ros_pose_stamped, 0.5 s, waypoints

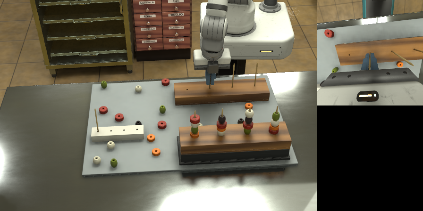R 427 -103 978, -14 -2 -99, -9 100 0, 3. Camera 1651 -162 1930, -75 -7 -65, -6 100 -4
pose: {position: {x: 0.4274, y: -0.1029, z: 0.9775}, orientation: {x: 0.044, y: -0.996, z: 0.005, w: 0.072}}
gripper: {position: 0.0029}

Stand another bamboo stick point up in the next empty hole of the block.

pose: {position: {x: 0.4268, y: -0.1030, z: 0.9766}, orientation: {x: 0.044, y: -0.996, z: 0.005, w: 0.072}}
gripper: {position: 0.0219}
